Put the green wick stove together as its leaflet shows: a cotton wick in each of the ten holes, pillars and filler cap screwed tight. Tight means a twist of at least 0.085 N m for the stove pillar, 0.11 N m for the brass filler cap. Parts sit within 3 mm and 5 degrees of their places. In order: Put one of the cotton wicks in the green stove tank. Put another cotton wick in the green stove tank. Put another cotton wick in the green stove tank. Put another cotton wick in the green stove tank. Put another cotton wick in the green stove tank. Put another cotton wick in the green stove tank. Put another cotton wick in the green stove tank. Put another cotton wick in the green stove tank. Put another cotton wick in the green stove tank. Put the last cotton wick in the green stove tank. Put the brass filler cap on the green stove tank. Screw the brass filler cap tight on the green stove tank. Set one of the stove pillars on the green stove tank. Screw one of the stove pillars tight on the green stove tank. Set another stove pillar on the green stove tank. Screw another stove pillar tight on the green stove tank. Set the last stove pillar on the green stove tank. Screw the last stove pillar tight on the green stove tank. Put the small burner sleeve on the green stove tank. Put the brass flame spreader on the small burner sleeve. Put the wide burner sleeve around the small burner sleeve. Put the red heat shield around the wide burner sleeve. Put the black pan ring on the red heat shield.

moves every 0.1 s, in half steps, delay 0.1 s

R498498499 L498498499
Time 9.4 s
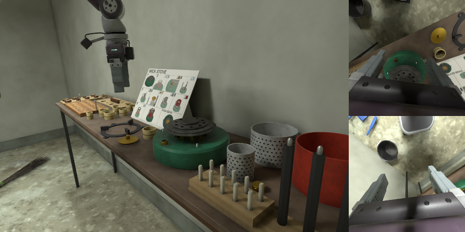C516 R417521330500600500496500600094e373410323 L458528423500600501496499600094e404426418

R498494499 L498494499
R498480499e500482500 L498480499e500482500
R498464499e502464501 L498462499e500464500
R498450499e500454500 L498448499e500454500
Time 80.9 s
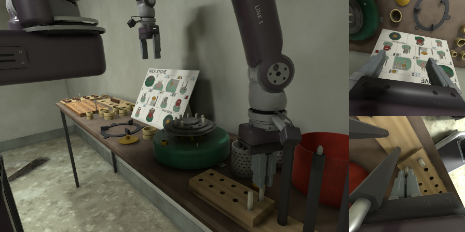C516 R543570351500600500402500479009e514450351 L474508501500600500440500580094e436405464

R487406528
R476428560
R468454587
R462472602
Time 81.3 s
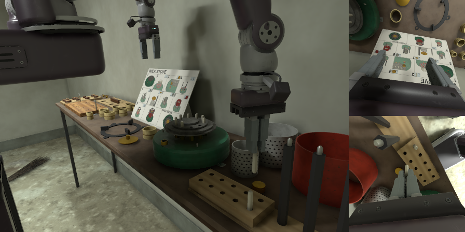C516 R540554359501600499402501479009e508436355 L473508501500600500440500580094e436405464

R461476608
R460478607
R459480605
R460478607
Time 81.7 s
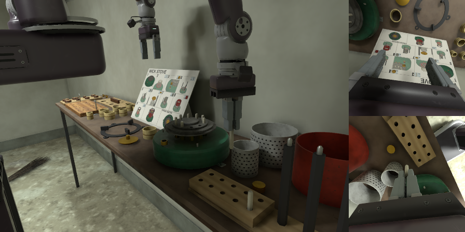C516 R532549381501600499402500479009e502431368 L474508502500600500440500580094e436405464

R460478607
R461478608
R461480605
R462480602
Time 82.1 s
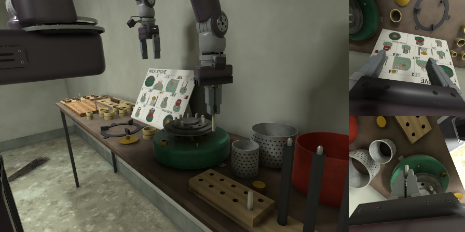C516 R524545406501600499402500479009e494428384 L473508502500600500440500580094e436405464

R464482593
R474486567
R484490541
R491494517
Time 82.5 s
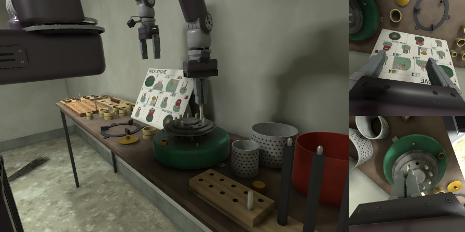C516 R519542421500600500402500479009e490428391 L473508502500600500440500580094e436405464

R497498505
hold
hold
R499518498
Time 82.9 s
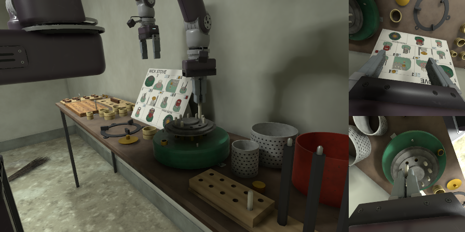C516 R518542422500600500402500479009e490428391 L473508502500600500440500580094e436405464

R497536500
R497538500
R499530498e504528505 Le503502500
R498534497
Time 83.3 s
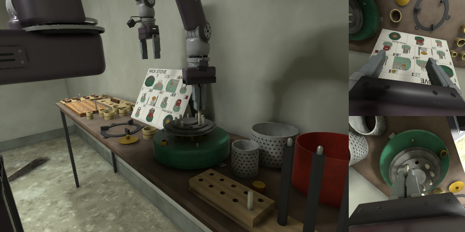C516 R518548422500600500402500479009e492433393 L473508502500600500440500580094e436405464

R497542497
R497544497
R500542497
R500528497
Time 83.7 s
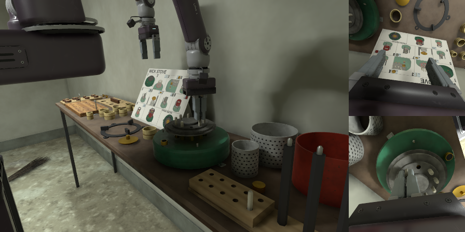C516 R518558422500600500402500479009e494441395 L473508502500600500440500580094e436405464

hold
hold
R499498498499500498510
R499498498500500500507
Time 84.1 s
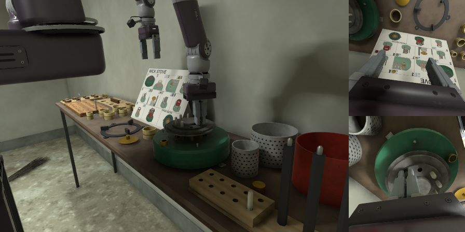C516 R518560422500600500402500479009e494443395 L473508502500600500440500580094e436405464

hold
hold
R497494497
R499474493
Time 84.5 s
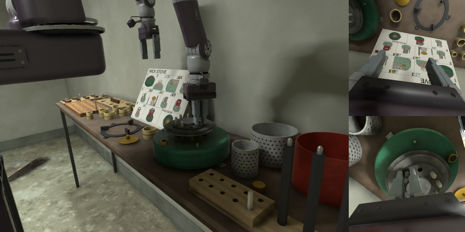C516 R518560422500600500402500479016e494442395 L473508502500600500440500580094e436405464

R503456482500498500500
R510468448500490500503
R517496415500484500500
R520514397500480500500
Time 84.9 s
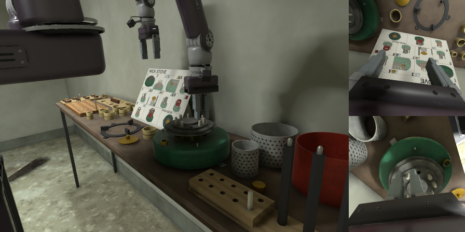C516 R520554412500600501404500473019e495436389 L473508502500600499440500580094e436405464

R523518394499480498500
R522518396497480500500
R522516396497480500500
R520518394500480500503
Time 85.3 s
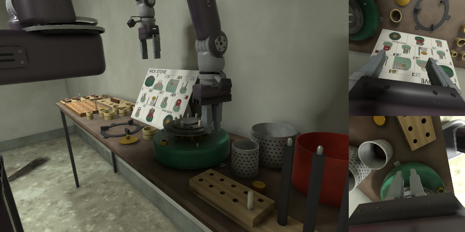C516 R524558394500600500408500461019e499436381 L474508502500600500440500580094e436405464

R520518394499480498500
R520518394499480498500
R520518394499480498500e517516432 Le503502500
R522518396499480498500
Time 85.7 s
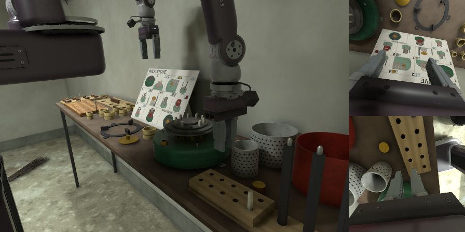C516 R529562372500600501415500448022e505438367 L473508502500600500440500580094e436405464

R522516396497480500500
R519514403497482500503
R517514412499484498500
R511510437499488498500
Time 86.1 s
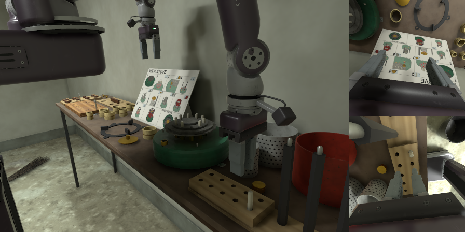C516 R533565352499600501422500437025e509442353 L474508501500600500440500580094e436405464

R507504461499492498500
R503500482
hold
hold
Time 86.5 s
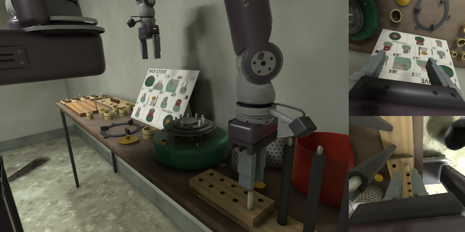C516 R535566345500600501426500433025e510444346 L474508501500600500440500580094e436405464

hold
hold
hold
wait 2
R498498501
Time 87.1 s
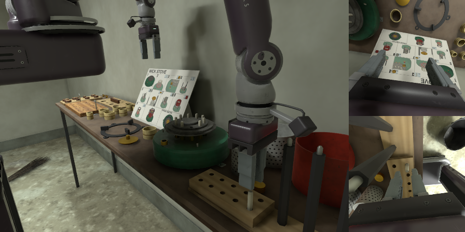C516 R535566345500600500425500433025e510444346 L474508501500600500440500580094e436405464

hold
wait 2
R497514500
R496530498
R496536498
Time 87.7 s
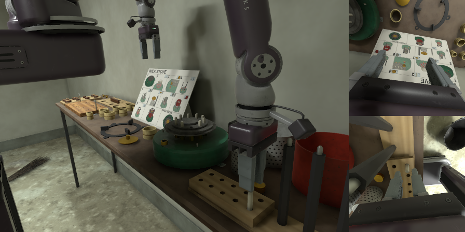C516 R535570345500600500425500433025e511447346 L473508502500600500440500580094e436405464

R497530500
R497516500
hold
hold
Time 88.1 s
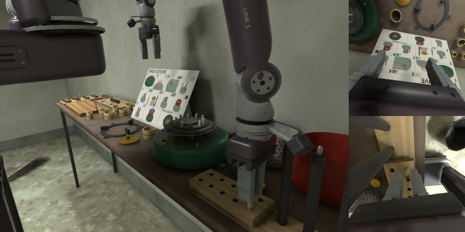C516 R534574345500600500425500433025e512451346 L474508501500600500440500580094e436405464

hold
R497498500500500500476
hold
hold
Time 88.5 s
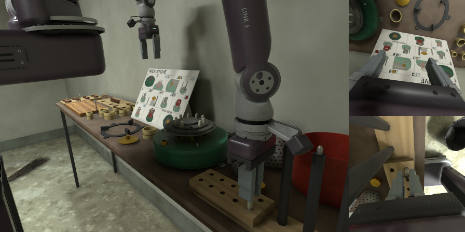C516 R534574345500600500425500433009e512450346 L474508501500600500440500580094e436405464

hold
R500494500
R500472500
R498444501
R493418508
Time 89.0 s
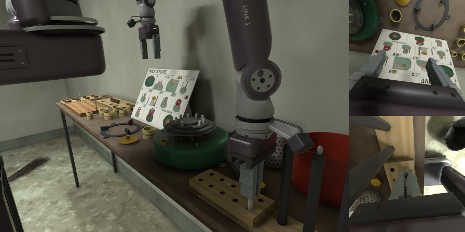C516 R535572345500600500425500433009e511449346 L474508501500600500440500580094e436405464

R489408519
R480428549
R473454578
R468472595
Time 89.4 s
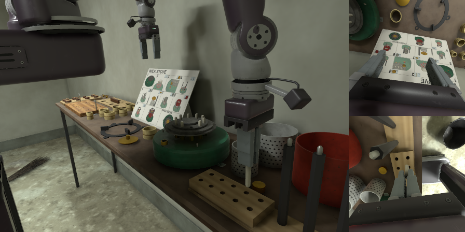C516 R532555352501600500425500433009e504432353 L473508501500600500440500580094e436405465

R468478600
R465482600501500502500
R463480598e468486562
R465480600e466488560
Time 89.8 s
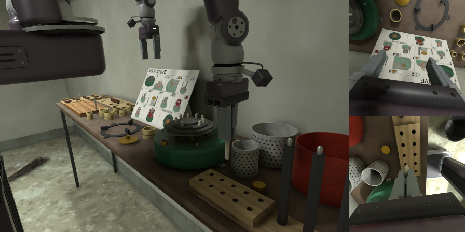C516 R526550372500600499425500433009e499428367 L474508502500600500440500580094e436406464

R466482599e469490558
R466482599e473492555
R465482600e470494555
R466480599e471496554
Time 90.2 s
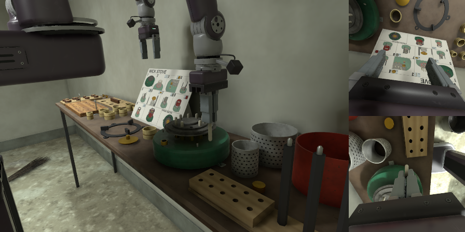C516 R520547390501600499425500433009e494427375 L473508502500600500440500580094e436405464

R466480599e472498551
R468482595e475500548
R471486582e478504540
R479488560e485504530
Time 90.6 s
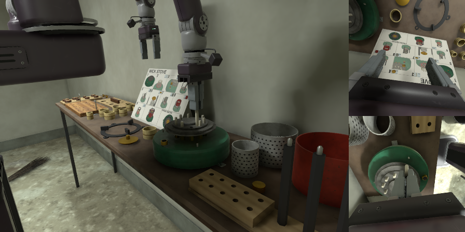C516 R513543413500600499425500433009e487426388 L473508502500600500440500580094e436405464

R486492534e491502517
R494496515e496502508
R497498503500500500500e500502503
Re501502502
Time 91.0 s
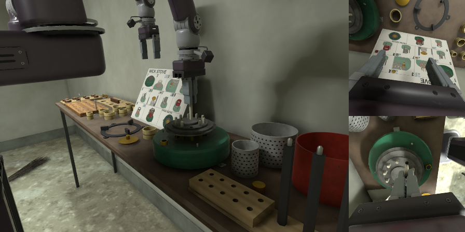C516 R511542420500600500425500433009e486426390 L473508502500600500440500580094e436406464

hold
hold
hold
R500500497
hold
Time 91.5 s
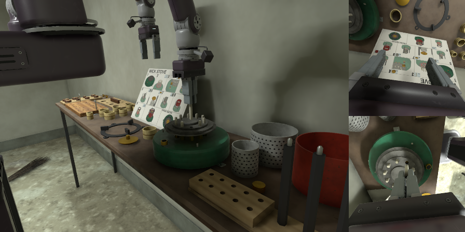C516 R511542420500600500425500433009e486426390 L473508502500600500440500580094e436406464

hold
hold
R497518497
R497536497
R499538498
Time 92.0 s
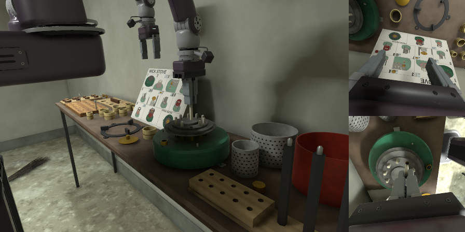C516 R511544419500600499425499433009e487429391 L473508502500600500440500580094e436406464

R499530498
R497534497
R499542496
R500546497
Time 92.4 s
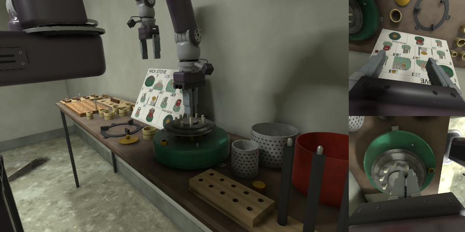C516 R511552419500600500425500433009e489435394 L473508502500600500440500580094e436406464

R500542497
R500526497
hold
hold
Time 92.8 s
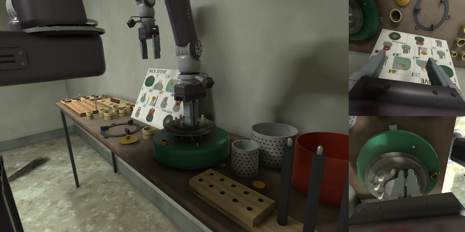C516 R511560419500600500425499433009e491440395 L473508502500600500440500580094e436406464

R499500498500500500510
R499500498500500500507
hold
hold
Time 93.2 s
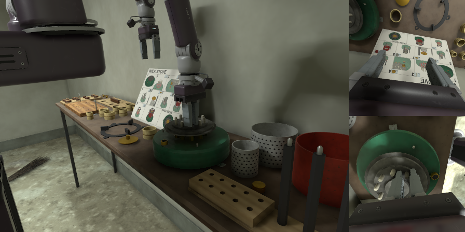C516 R511560419500600500425500433015e491440395 L473508502500600500440500580094e436406464

R500494497
R502474493
R507456487500506500506
R524472463500528500500
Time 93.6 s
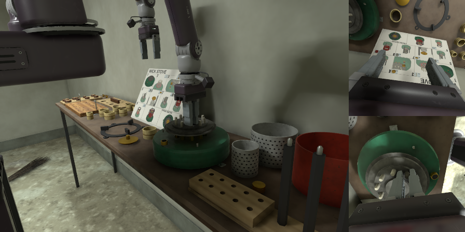C516 R511558419500600500425500433016e490438395 L473508502500600500440500580094e436406464

R543502435500550500508
R555520418500560500500
R561524413499564498505
R562526412499566498500
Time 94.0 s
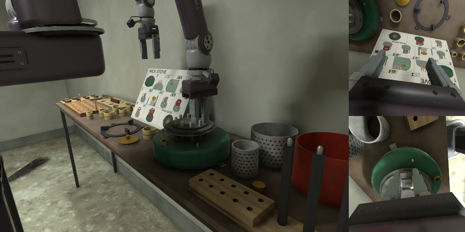C516 R519556408500600500409500458028e496436387 L473508502500600500440500580094e436406464

R560526411499566498506
R558526413499564498500e540530445 Le501500502
R560524411499564498506e537532444 Le501498502
R560526411499566498500
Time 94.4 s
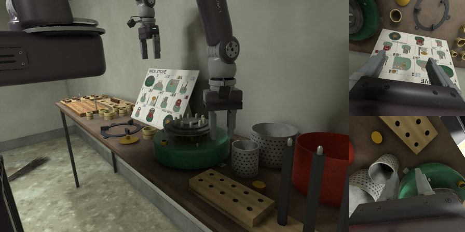C516 R532562390500600501400500503039e505441376 L473508502500600500440500580094e436405464

R559528414499566498503
R551540426497564500500
R541552442499560498500
R522556464498548497500
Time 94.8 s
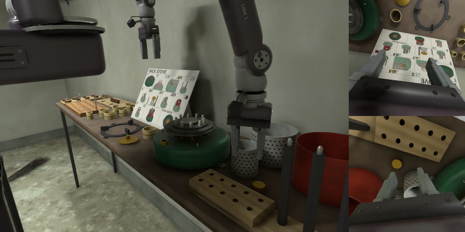C516 R543568373499600501412499547048e513449365 L474508501500600500440500580094e436405464

R509548485498532497500
R502528496499516498500
R499508498
hold
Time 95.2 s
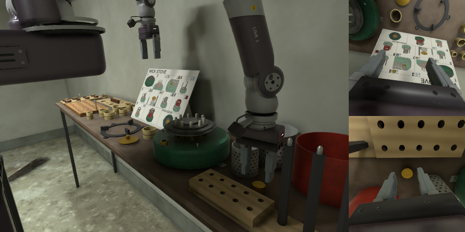C516 R547578368500600500427500568048e516458362 L474508502500600500440500580094e436405464

hold
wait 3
R498498501
hold
hold
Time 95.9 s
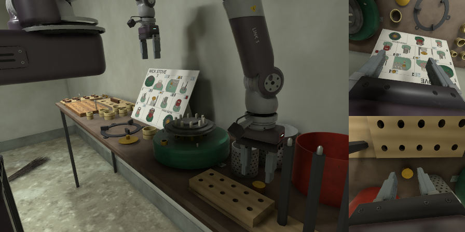C516 R547578368500600500427500568048e516458362 L474508502500600500440500580094e436405464

R497498500
hold
R497510500
R500532500
R501546502
R503546500
